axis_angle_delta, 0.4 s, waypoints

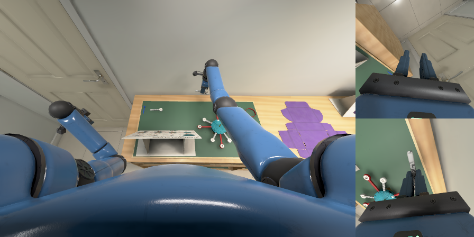R 707 -189 173, 1 5 -100, 97 -23 0, 10. L 410 523 253, 25 23 -94, 58 74 34, 28. Base. Head 0 62. Camera 95 0 871, 47 0 -88, 0 -100 0

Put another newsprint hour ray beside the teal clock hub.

right position: -2.6 -0.3 -1.2; rotation: -0.06 0.02 1.00 23.2; gripper: 0.0
left position: 4.4 -0.8 -2.5; rotation: -0.78 0.26 -0.57 10.9
base: 0.0 0.0 0.0
